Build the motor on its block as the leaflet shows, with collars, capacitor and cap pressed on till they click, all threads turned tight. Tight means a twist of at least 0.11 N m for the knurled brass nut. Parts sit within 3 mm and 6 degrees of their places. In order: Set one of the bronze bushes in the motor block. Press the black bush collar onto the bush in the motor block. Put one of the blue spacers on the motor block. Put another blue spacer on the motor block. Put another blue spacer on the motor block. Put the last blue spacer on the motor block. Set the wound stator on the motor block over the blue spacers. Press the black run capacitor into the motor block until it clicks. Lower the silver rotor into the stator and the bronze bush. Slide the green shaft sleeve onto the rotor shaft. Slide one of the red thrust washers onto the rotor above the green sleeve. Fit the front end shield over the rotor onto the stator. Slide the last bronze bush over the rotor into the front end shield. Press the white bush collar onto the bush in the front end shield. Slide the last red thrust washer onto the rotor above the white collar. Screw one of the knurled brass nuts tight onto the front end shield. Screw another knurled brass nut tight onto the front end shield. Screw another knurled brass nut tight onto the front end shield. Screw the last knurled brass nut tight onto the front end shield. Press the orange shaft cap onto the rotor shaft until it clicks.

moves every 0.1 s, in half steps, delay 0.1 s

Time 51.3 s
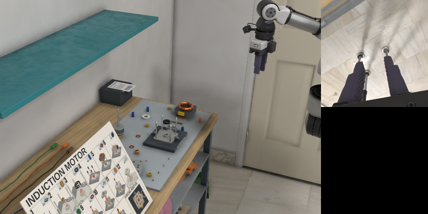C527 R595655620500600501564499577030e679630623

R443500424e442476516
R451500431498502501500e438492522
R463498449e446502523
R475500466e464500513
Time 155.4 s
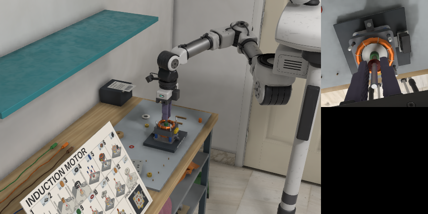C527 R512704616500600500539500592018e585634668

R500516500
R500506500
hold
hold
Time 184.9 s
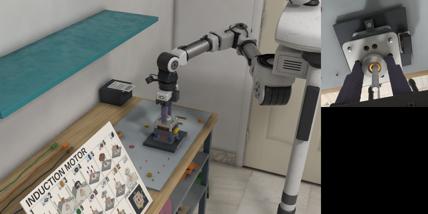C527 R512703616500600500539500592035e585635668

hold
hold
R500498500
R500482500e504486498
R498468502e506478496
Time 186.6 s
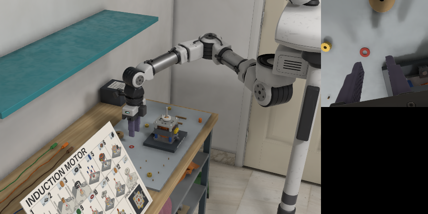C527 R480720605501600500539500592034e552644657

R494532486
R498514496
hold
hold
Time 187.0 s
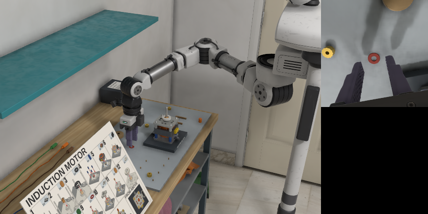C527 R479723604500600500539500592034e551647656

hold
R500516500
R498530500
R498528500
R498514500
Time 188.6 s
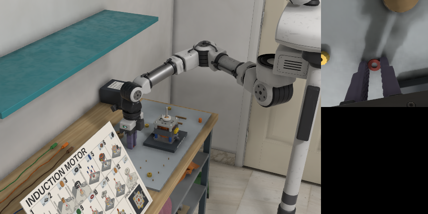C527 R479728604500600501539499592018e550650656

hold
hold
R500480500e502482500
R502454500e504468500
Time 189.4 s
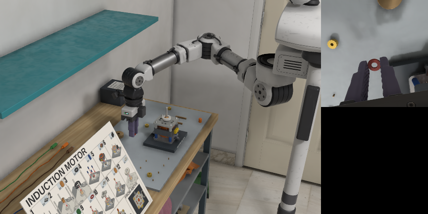C527 R483709606500600500539500592018e555639658

R562412526e566452524
R570418530e574456524
R572430532e578464522
R570444532e578472520
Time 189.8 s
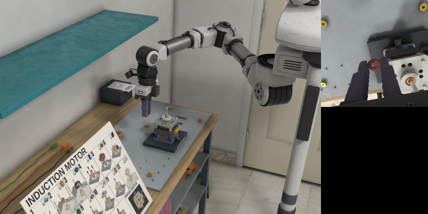C527 R498690612500600500539500592018e571630663

R566466530
R556482526
R540496518
R524502510
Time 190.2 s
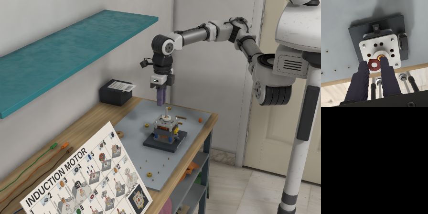C527 R508686617500600500539500592018e584628666

R510506504
R502506502
hold
hold
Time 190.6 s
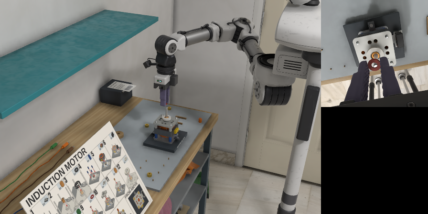C527 R510688617500600499539500592018e585629667

hold
R510502496
R518506492
R514510494
R504512498
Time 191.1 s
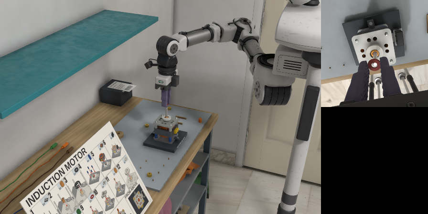C527 R512688616500600500539500592018e587629667

R500514500
R500514500
hold
hold
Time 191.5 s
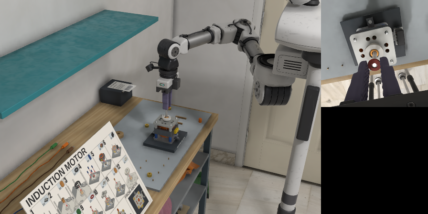C527 R512691616500600500539500592018e587630667

hold
R500516500e500500500
R500534500
R500542500
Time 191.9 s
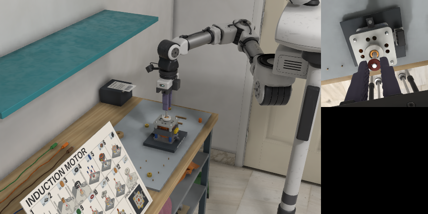C527 R512693616500600500539500592018e586631667

R500540500
R500528500
R500516500
hold
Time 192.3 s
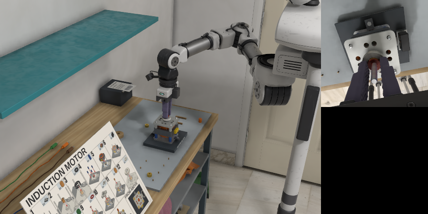C527 R512701616500600500539500592018e586634668

R500504500
hold
hold
R500500500
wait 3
R500500500500500500510
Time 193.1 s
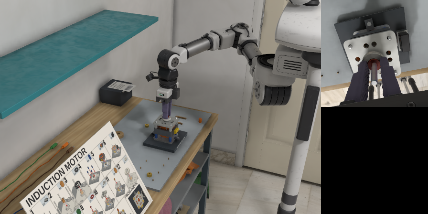C527 R512701616500600500539500592018e586634668

R500500500500500500508
hold
hold
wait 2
R500492500
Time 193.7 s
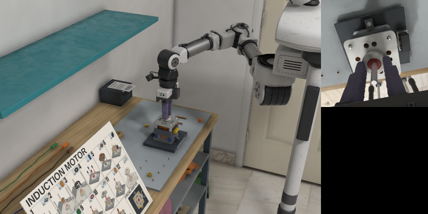C527 R512701616500600500539500592026e586634668

R500472500
R500452500
R500440500
R496442502502498500504e502470492
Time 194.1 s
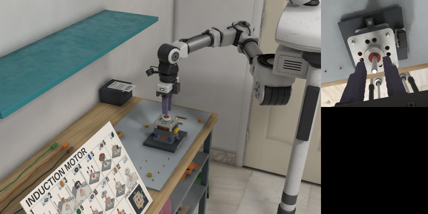C527 R512692616500600500539500592026e587631668

R488458502502490500500e492476492
R474480506500480500500
R454502512500464500500
R438524524500450500500
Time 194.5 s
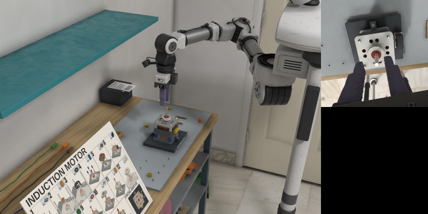C527 R507686618500600500525500597030e583630666

R430550540500438500500e456544500
R436570556500432502500e466556502
R450584572500430502500e488562508
R468590580502432502500e504558510
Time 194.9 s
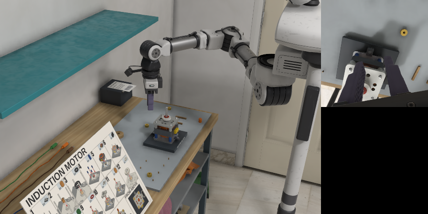C527 R493702631501600499471501596030e576641667

R488592578502438502500e516550510
R500584564502448502500
R504568546500464502500
R502548526500480500500
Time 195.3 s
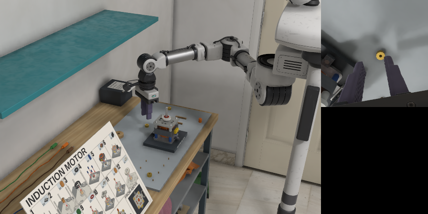C527 R493719643500600499441501581030e579651669

R502528510
R500510502
hold
hold
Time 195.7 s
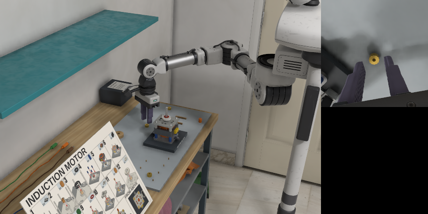C527 R493721644500600500440500580030e579653669

R502518500
R502532500
R502530500
R500518500
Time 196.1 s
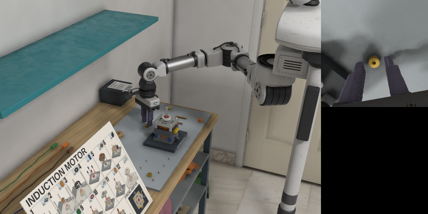C527 R493726644501600500440500580030e579656669

R500508500
hold
hold
R500500500500500502478
hold
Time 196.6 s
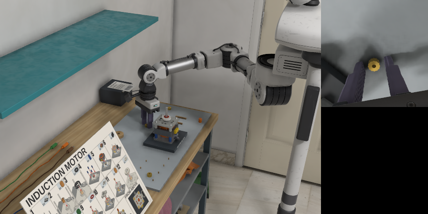C527 R493727644500600500440500580030e579657669

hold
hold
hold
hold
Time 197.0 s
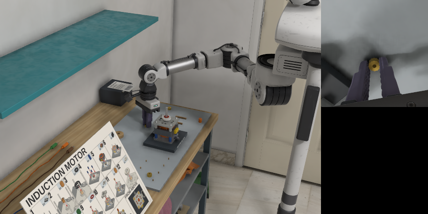C527 R493727644500600500440500580016e579657669

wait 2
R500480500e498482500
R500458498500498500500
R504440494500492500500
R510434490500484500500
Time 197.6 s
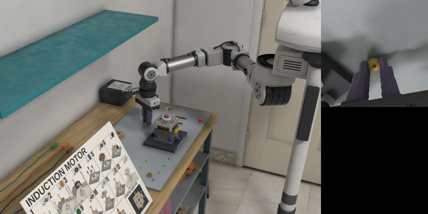C527 R493721644499600500439500579016e580652669

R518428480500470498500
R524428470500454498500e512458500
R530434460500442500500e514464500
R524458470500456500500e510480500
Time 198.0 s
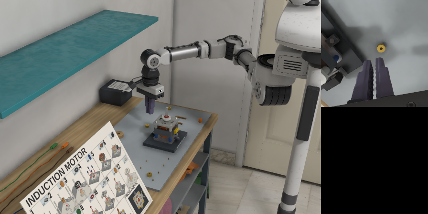C527 R497706639500600500420500561006e583645669

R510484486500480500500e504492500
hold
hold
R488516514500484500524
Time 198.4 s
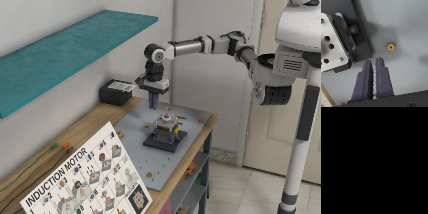C527 R499702636500600500412500548006e583644669

R476534528500468500500
R470558536500464500500
R472572534500466500500e482536498
R482568520500478500500
